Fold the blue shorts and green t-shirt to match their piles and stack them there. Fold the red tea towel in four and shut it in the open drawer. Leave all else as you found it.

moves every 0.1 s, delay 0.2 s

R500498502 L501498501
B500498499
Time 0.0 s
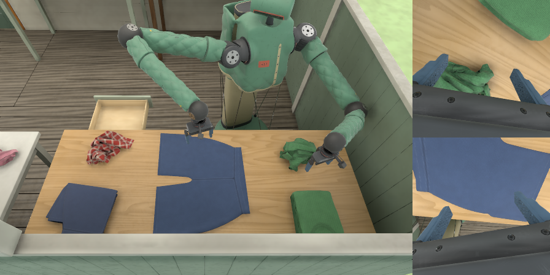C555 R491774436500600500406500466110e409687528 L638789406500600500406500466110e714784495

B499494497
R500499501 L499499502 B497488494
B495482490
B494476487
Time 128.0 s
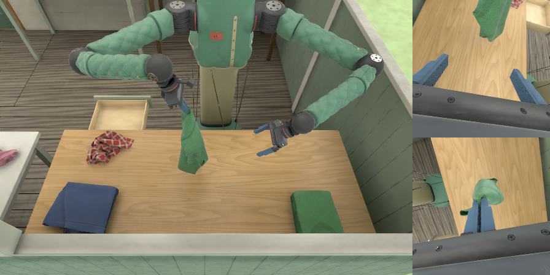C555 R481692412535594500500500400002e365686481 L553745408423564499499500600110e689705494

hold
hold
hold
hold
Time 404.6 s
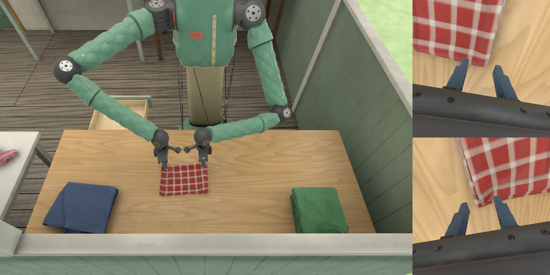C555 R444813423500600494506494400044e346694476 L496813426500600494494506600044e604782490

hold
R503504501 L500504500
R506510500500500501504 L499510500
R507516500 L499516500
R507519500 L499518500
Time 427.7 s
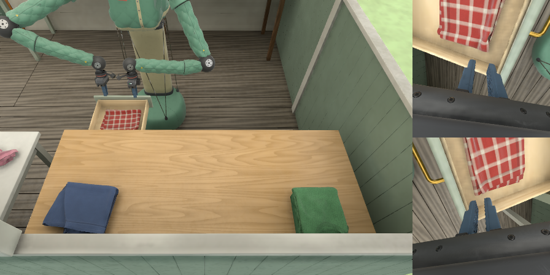C555 R330823563501592460502460408008e218716589 L384821556501595468499532595022e504789608

R501510523484500500500e500533514 L530493495494500500500
R500518521484500500492 L531493494494500500500
R500523518485500500500 L530494494494500500500
R501525514485500500500 L530495493494500500500
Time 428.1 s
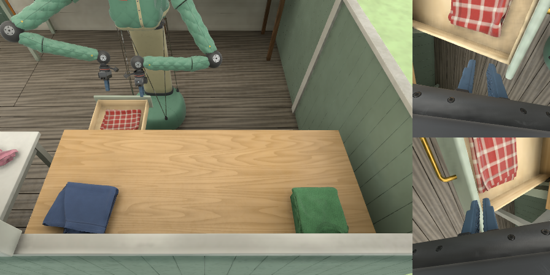C555 R330826574501580440501440420000e218730595 L396818554501591460499540591022e517784613

R501522507487500500500e507531511 L528496494495500500500
R501519502490500500500e503528516 L527496495495500500500
R500515499492500500500 L524497496495500500500
R500515498493500500500 L524497495495500500500
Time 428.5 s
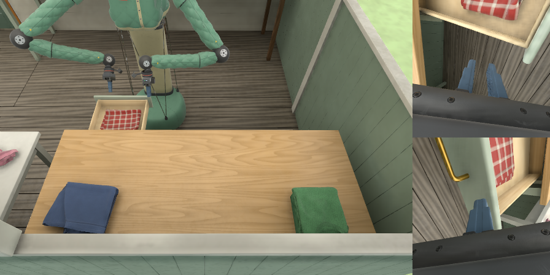C555 R330836578501566425501425434000e220744601 L408816551501588453499547588022e527777618

R500513495493500500500 L522497495496500500500
R501511494494500500500 L521497495496500500500
R501507493495500500500 L516498497496500500500
R500504494496500500500 L511498498
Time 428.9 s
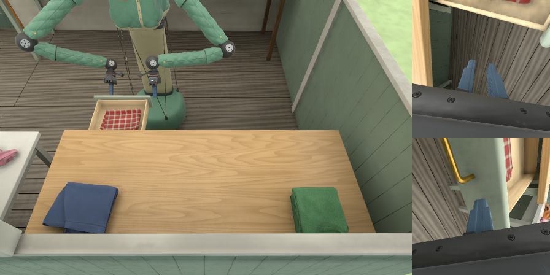C555 R330843576501558419501419442000e222750602 L418816549501585447499553585022e536772624

L506499500499500500500
R500500500
hold
hold
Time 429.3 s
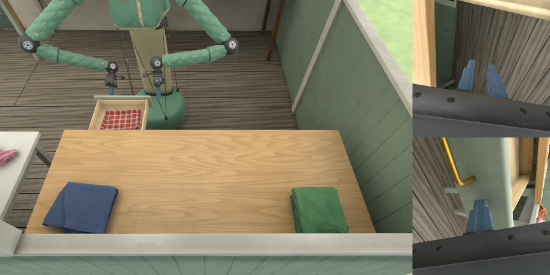C555 R330845574501555416501416446000e223751602 L422815548501583444499556583022e538770625

hold
hold
L499499501
R499499501
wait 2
